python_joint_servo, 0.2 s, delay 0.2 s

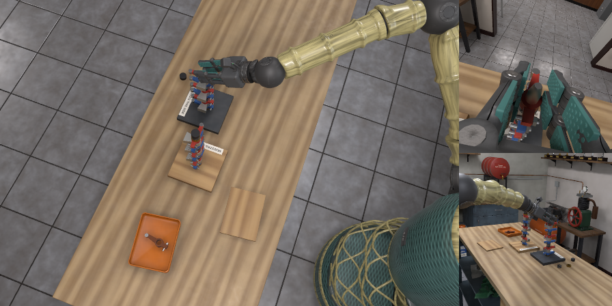R joints 137 34 43 96 -116 -40 -101, 969 -217 249, 87 0 -49, 0 -100 0, 26. Torso joints 483. Camera 689 436 1364, 9 -36 -93, -94 -35 4
arm.servo_j([2.388, 0.602, 0.758, 1.673, -2.018, -0.690, -1.770])
arm.gripper.move(0.026)
torso.move(0.483)

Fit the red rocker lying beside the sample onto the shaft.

arm.servo_j([2.383, 0.600, 0.756, 1.671, -2.014, -0.689, -1.771])
arm.gripper.move(0.000)
